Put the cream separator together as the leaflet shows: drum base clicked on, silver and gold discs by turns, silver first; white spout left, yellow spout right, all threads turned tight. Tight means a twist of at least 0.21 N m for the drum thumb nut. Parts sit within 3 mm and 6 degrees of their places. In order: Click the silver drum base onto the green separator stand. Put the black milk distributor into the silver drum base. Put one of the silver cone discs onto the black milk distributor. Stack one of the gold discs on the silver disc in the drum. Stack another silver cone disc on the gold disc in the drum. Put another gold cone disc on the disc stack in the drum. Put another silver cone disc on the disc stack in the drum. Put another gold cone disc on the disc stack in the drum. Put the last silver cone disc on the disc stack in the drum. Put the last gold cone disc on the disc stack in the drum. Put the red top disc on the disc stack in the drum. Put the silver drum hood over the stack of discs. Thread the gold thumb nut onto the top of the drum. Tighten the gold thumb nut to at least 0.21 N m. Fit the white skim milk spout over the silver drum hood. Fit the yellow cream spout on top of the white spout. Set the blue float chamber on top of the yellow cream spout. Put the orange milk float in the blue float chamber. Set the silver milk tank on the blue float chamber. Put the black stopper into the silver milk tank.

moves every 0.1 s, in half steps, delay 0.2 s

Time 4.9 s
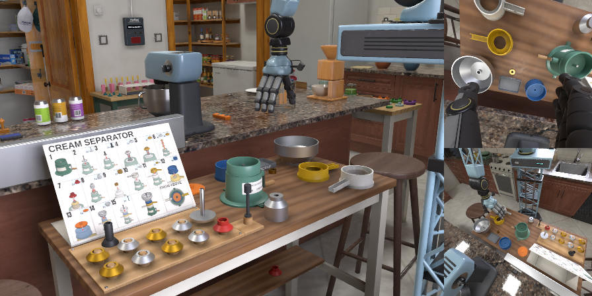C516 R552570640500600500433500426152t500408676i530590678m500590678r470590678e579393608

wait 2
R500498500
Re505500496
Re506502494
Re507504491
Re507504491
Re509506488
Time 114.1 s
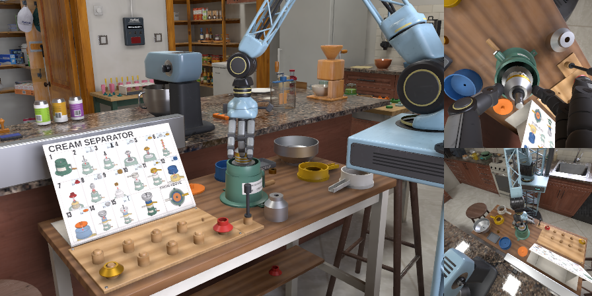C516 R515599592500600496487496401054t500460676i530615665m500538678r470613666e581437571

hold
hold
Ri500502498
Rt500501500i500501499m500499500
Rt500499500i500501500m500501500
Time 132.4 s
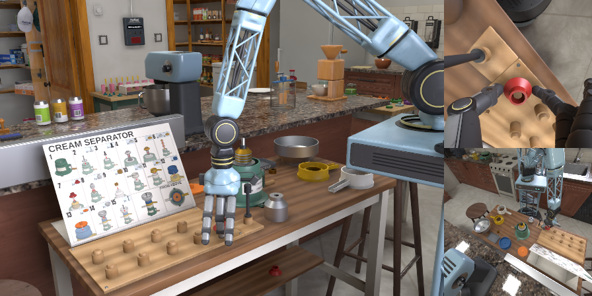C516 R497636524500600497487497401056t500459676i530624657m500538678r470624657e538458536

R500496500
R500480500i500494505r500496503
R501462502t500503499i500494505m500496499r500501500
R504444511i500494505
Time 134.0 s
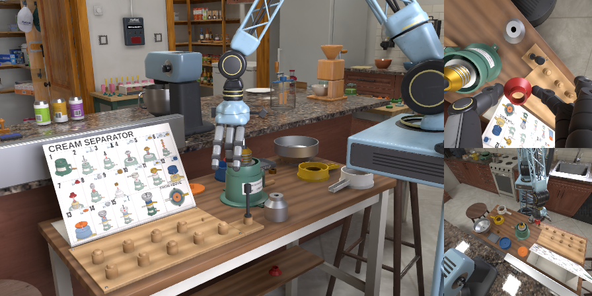C516 R506593557499600497479497402055t500459676i530613666m500537678r470614666e576432552

R526454595501506497500
R526478597499508498500
R525502593500508500500
R517522566
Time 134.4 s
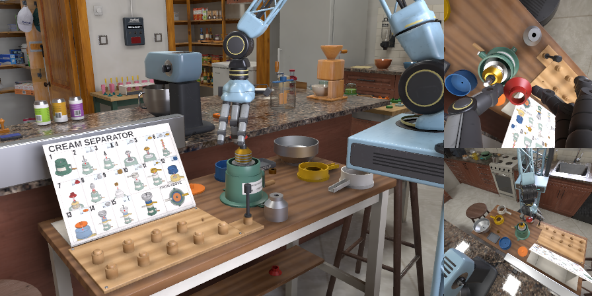C516 R511581577499600497474497404055t500460676i530613666m500537678r470614666e588427556

R510530533502502499500
R503522509
R501508502
hold
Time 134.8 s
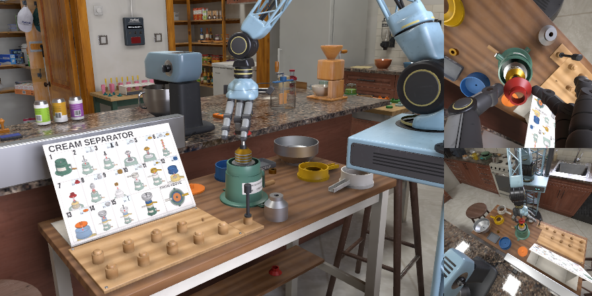C516 R515584591499600497470496405055t500459676i530613666m500537678r470614666e588430563

hold
hold
hold
hold
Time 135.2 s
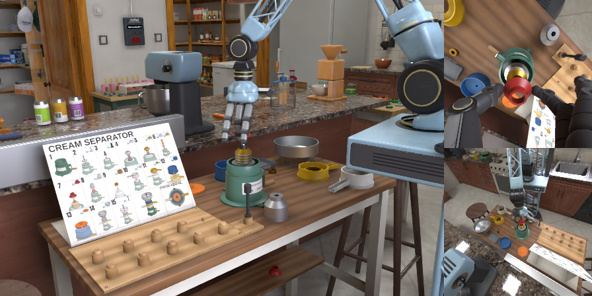C516 R515585591499600497470497405055t500459676i530613666m500537678r470614666e588430563

R500516500
R501532502
R501542502
R500542500
R502536499
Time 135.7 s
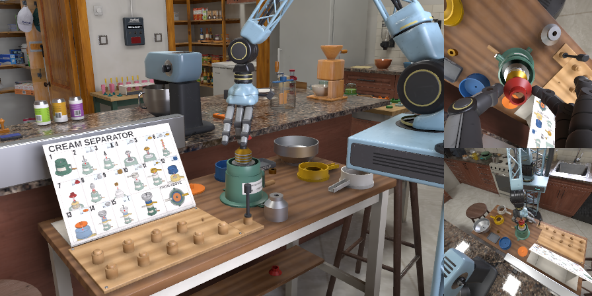C516 R515588591499600497470497405055t500459676i530613666m500537678r470614666e586432564

R503528501
R501520502
R500518500
hold
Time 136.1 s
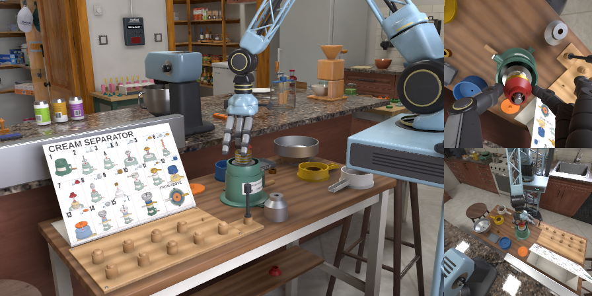C516 R515596591499600497470497405055t500459676i530613666m500537678r470614666e582435568

hold
R500500500
hold
hold
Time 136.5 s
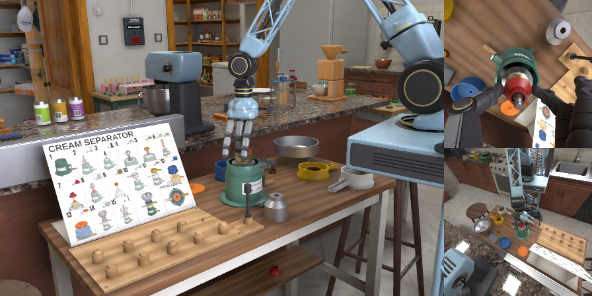C516 R515599591499600497470497405055t500459676i530613666m500537678r470614666e580436569

hold
Rt500501500m500498500
Rt500501500m500499500
Rt500499500m500501500
Rt500499500
Rt500498500m500501500
Rt500498500m500502500
Rt500495500i500501499m500505500r500501500
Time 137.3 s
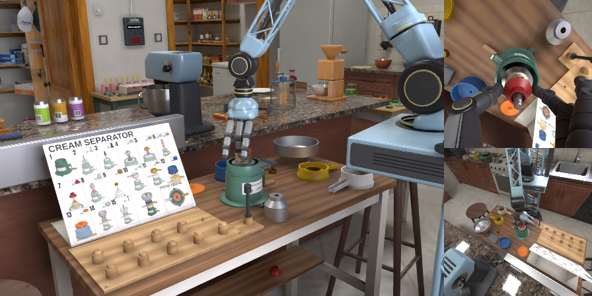C516 R515599591499600497470497405057t500458676i530613666m500539678r470614666e580436569

Rt500492500i500506496m500508500r500505496
Rt500489500i500509493m500511500r500507494
Rt500488500i500508493m500512500r500508493
Rt500490500i500506495m500511500
Rt500493500m500507500r500504497
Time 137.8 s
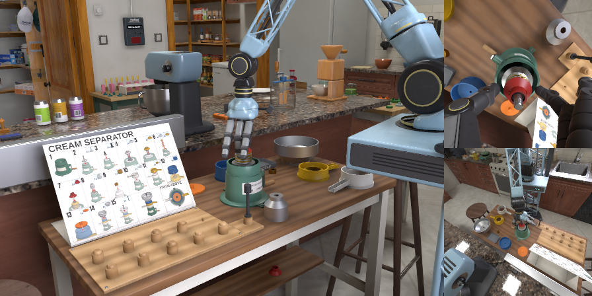C516 R515599591499600497470497405071t500452676i530618663m500546678r470618663e580436569

Rr500502498
Rr500501499
hold
Rr500504496
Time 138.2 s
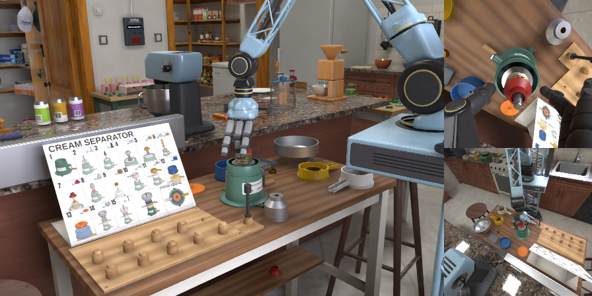C516 R515599591499600497470497405090t500442676i530625657m500556678r470625657e580436569

R500488500
R500470500e515486484
R507450489e530472470
R516434473i500500499e542462457
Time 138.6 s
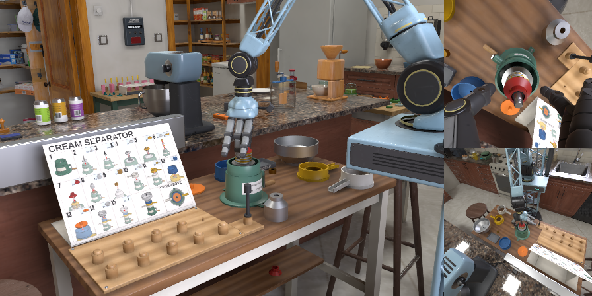C516 R515597591499600497470497405091t500442676i530624657m500556678r470622660e581436568

R528440454e546458450
R538468435i500501499e537466448
R542506427i500503497
R542538427i500503497
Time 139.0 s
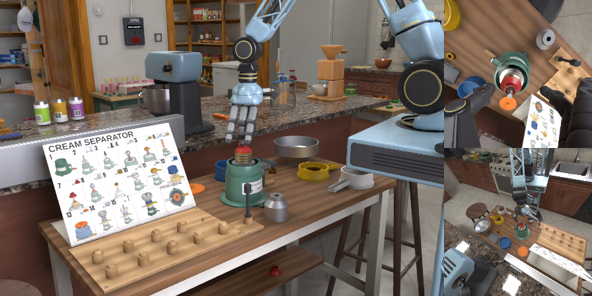C516 R519585584499600498470497405091t500442676i530621660m500556678r470622660e589429560

R541556430i500505496
R541562432
R541564430i500505496
R541564430
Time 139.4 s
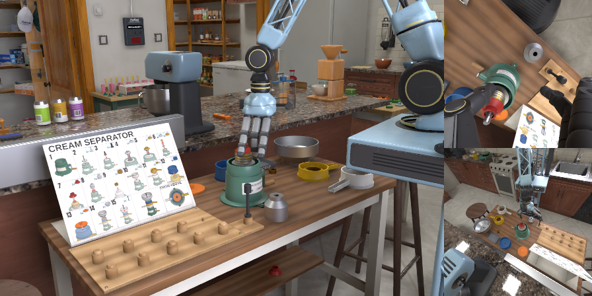C516 R528594569499600498470497405091t500442676i530621660m500556678r470622660e589426554

R537566438500500500500i500501499
R528570449
R519566465
R509552484
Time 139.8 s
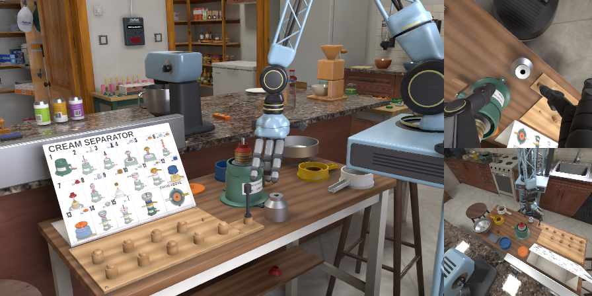C516 R536606557499600498470498405091t500442676i530625657m500556678r470622660e580430552

R505532496
R502514499
hold
hold
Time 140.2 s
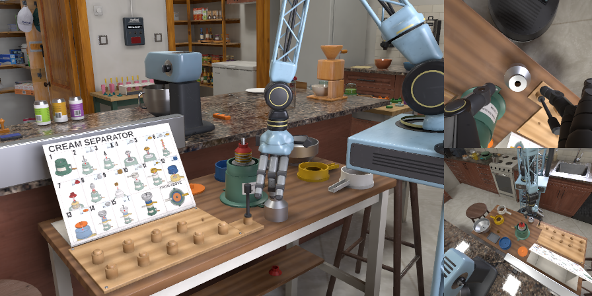C516 R538617552499600498470497405091t500442676i530625657m500556678r470622660e569436551

hold
hold
R502520499
R502540499502500499500
R499556498
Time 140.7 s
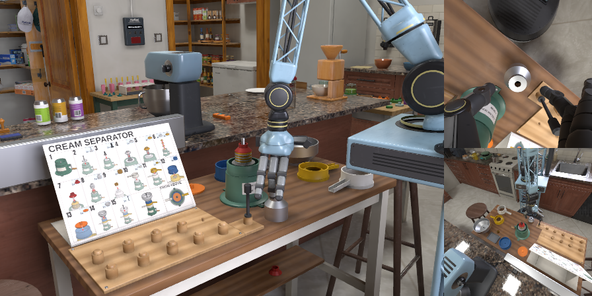C516 R538618552499600498470497405091t500442676i530625657m500556678r470622660e568436551

R499560498
R502552499
R500536500
R500518500
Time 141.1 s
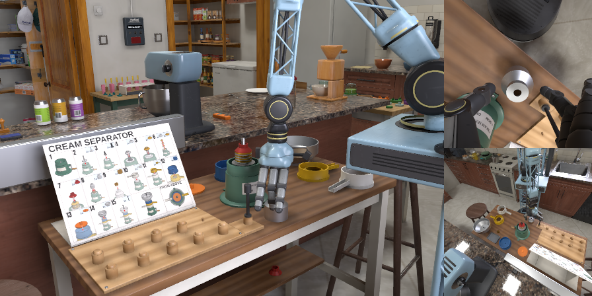C516 R538626552500600498470498405091t500442676i530625657m500556678r470622660e557444551

hold
hold
hold
Rt500503500m500497500r500503497
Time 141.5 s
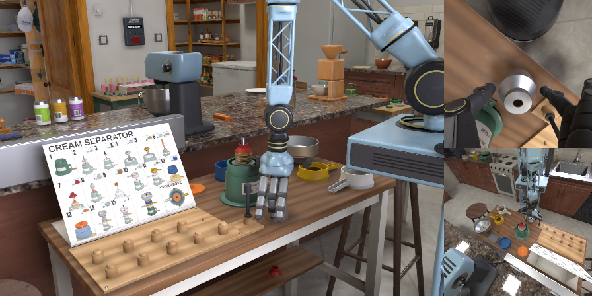C516 R539633552500600498470498405091t500442676i530625657m500556678r470622660e551449551

Rt500506500m500493500
Rt500509500m500490500
Rt500511500m500490500
Rt500503500i500499501m500495500r500503497
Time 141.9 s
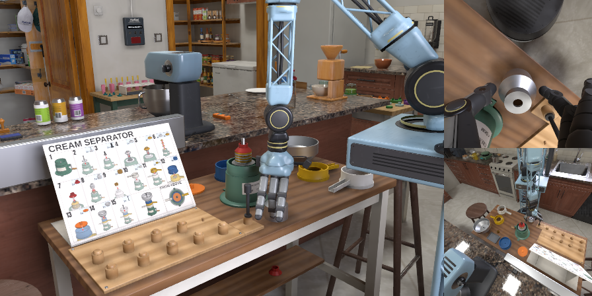C516 R539633552500600498470498405087t500443676i530625657m500554678r470621660e551449551

Ri500500499m500499500r500504497
Rt500500499i500500499m500498500
Rt500506499i500499501m500492499r500503497
Rt500512498i500496504m500483497r500497502
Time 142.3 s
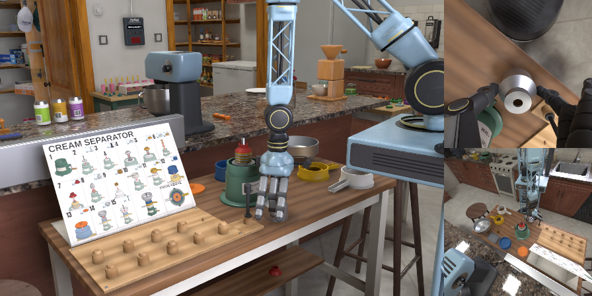C516 R539633552500600498470498405073t500450676i530624658m500546678r470622659e551449551

Rt500501500i500501500m500499500r500501499
Rt500506500i500498502m500491499r500499501
Rt500511499i500495504m500483497r500493505
Rt500515498i500493506m500477495r500492506
Ri500492506r500492506
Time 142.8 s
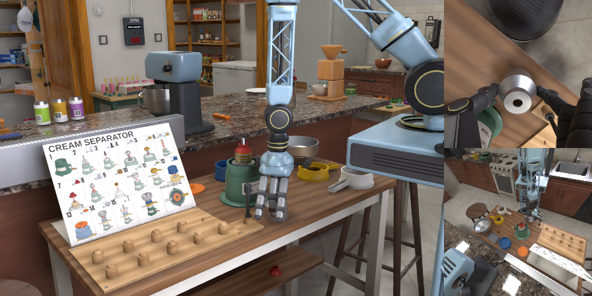C516 R539633552500600498470498405069t500452676i530623659m500544678r470623659e551449551

R500488500i500492506m500479496r500492505
R500468500t500512499i500492506m500483497r500492505
R501442502t500510499i500492505m500485498r500492505
R501416502t500509499i500492505m500486498r500492505
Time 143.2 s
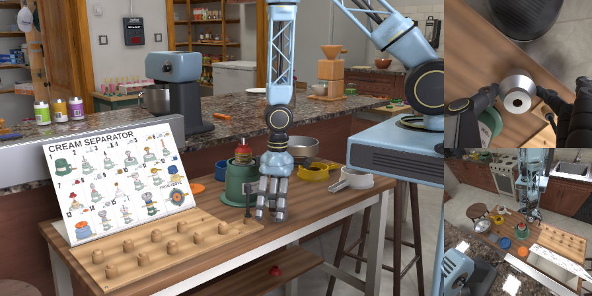C516 R538632552500600498470498405067t500453676i530614666m500543678r470614665e552448551

R499402504i500495503m500487498r500493504
R496396512498502501500t500508499i500494503r500492504e609432495
R487398524497506499500m500487498r500493504e603442497
R477402536499508498500e592456496
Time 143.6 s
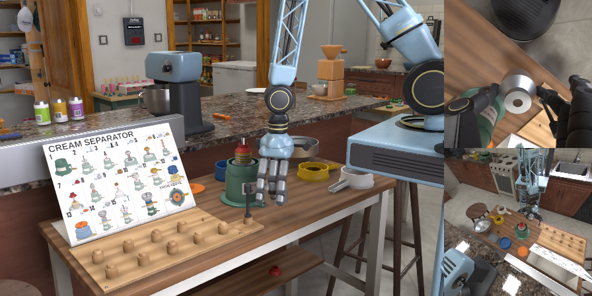C516 R538617552499600499470499405067t500453676i530605671m500543678r470604671e569435550

R472408546499510498500t500509499i500495502r500495503e580466492
R472408551500510500500
R470408551498510501500i500495502
R469410549500508500500
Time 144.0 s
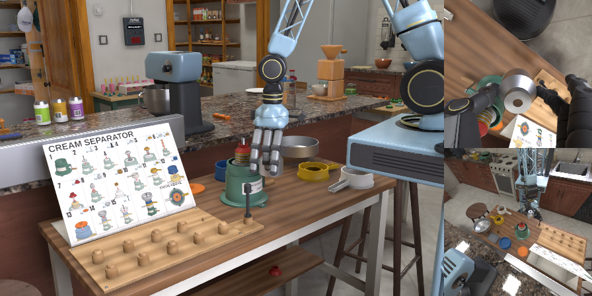C516 R534596559499600499465499406067t500453676i530600674m500543678r470597675e589425548

R469412549499510498500
R471410549499510498500
R468426558500510500500
R457454571500512500500
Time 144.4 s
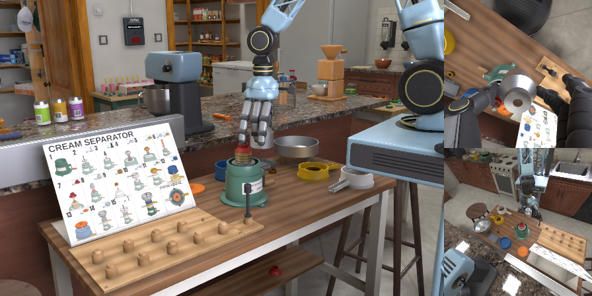C516 R528577570499600498459498409067t500453676i530595676m500543678r470595676e600420544

R453496576500514500500
R457534575500516500500
R469550556500512500500
R483548530
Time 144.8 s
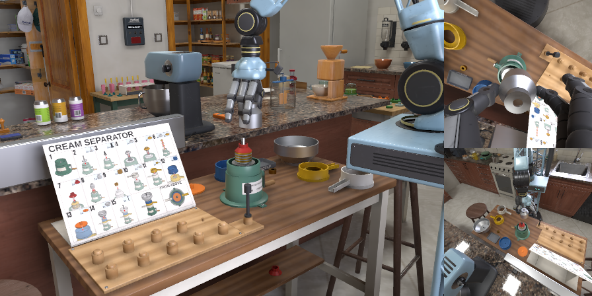C516 R519567583499600498451498413067t500453676i530595676m500543678r470595676e599421547

R493534509503502501500
R500516500
hold
hold
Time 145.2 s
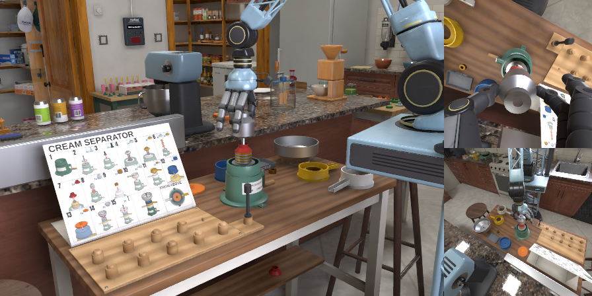C516 R515576591500600497446498416067t500453676i530595676m500543678r470595676e591427556

hold
hold
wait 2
R500518500
R501538502501500502500
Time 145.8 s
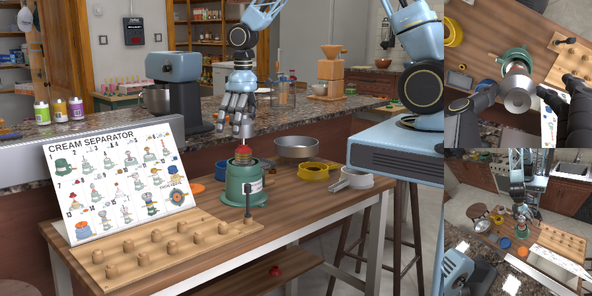C516 R515577591499600498446498416067t500453676i530595676m500543678r470595676e591427556

R501558502
R500564500
R502560499
R500550500
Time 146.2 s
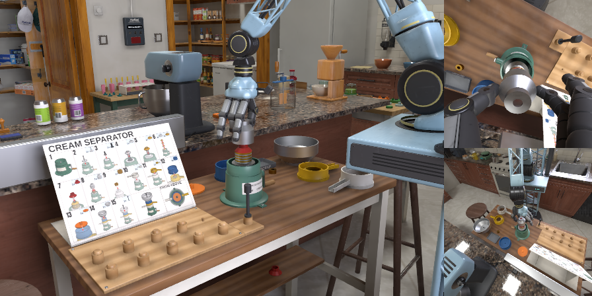C516 R515584592498600499446498416067t500453676i530595676m500543678r470595676e587429559

R500538500
R500532500
R500528500
R502524499
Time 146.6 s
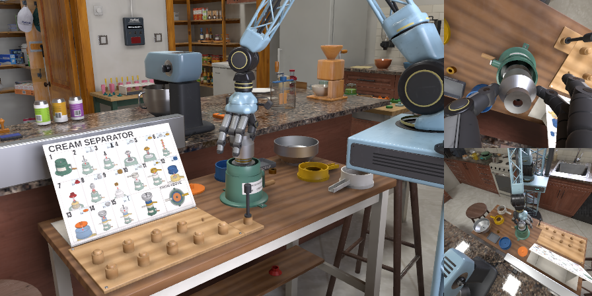C516 R515595591498600498446498416067t500453676i530595676m500543678r470595676e581434564

R502514499
hold
hold
R500502500t500507500m500490499
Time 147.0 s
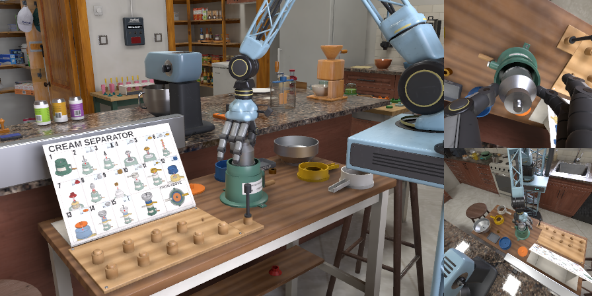C516 R515600591498600499446498416067t500453676i530595676m500543678r470595676e578436566

Rt500502500m500496500
Rt500499500m500501500
hold
Rt500499500m500501500
Rt500499500m500501500
Rt500497500m500503500
Rt500492500i500510495m500508500r500510495
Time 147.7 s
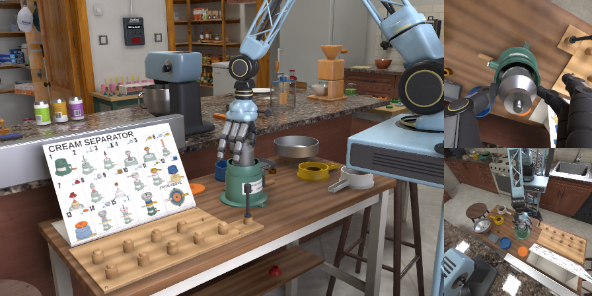C516 R515600591498600499446498416071t500451676i530595676m500545678r470595676e578436566

Rt500491500i500519489r500519490
Rt500495500i500520488r500520488
R500496500t500499500i500518488r500515490
R500480500i500511492r500511491
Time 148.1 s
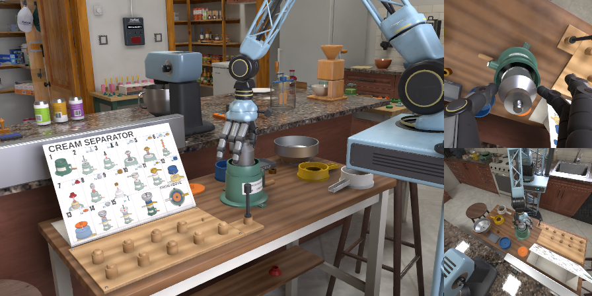C516 R515600591498600499446498416082t500446676i530604672m500551678r470604672e578436566

R501458502t500501500i500508494r500511490
R506434511i500505496r500509493
R513422523
R525426544r500504496
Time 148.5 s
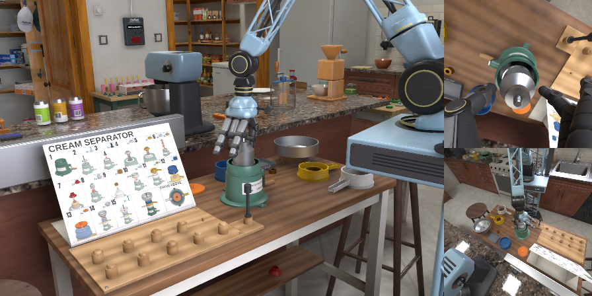C516 R515596591498600499446498416086t500444676i530622660m500553678r470619662e580434564

R536442566499500498500e540482494
R543472582e526494514
R545500588501500497500
R547522589
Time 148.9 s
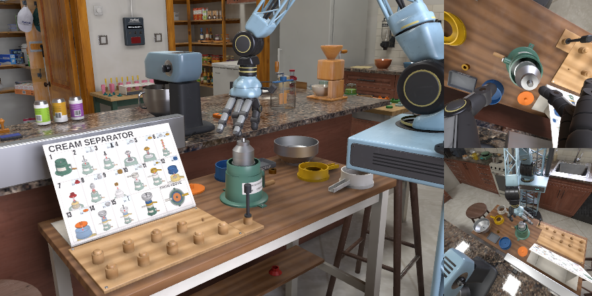C516 R520581600498600499446498416086t500444676i530625657m500553678r470624657e591428561

R546534586
R542546581
R540560575
R538570569
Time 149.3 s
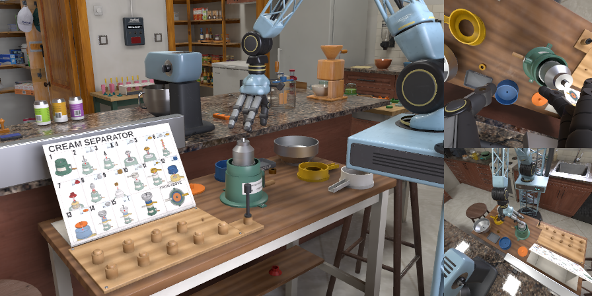C516 R528583616499600499446499416086t500444676i530625657m500553678r470625657e593431570

R534574564502500499500
R533576561
R530576559
R533576561
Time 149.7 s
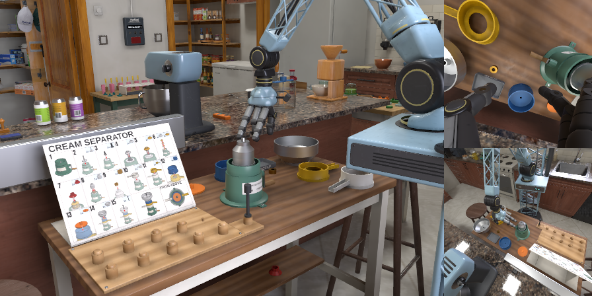C516 R536596632499600499446499416086t500444676i530625657m500553678r470625657e592440583

R533576561
R531574557
R527568552504500499500
R519556534
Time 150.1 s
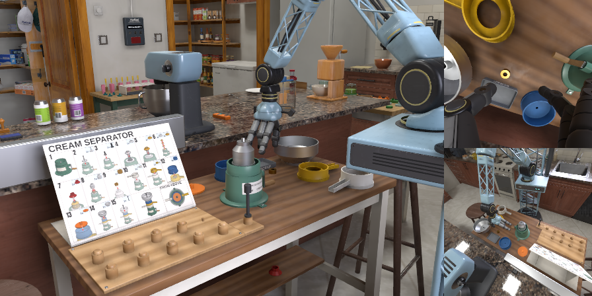C516 R544615646500600499446499416086t500444676i530625657m500553678r470625657e590451597

R508542516
R504522505
hold
hold
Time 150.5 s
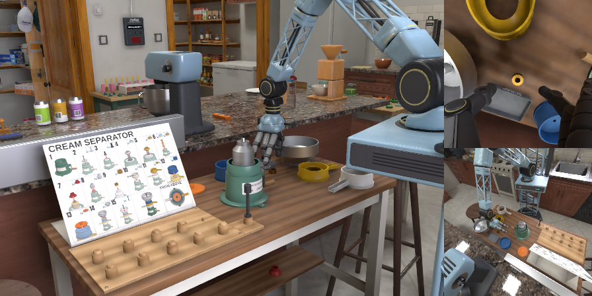C516 R548627654501600500446500416086t500444676i530625657m500553678r470625657e589461606

hold
hold
R497514499500506500500t500503500m500497500
R497528499501512502500t500507500m500493500
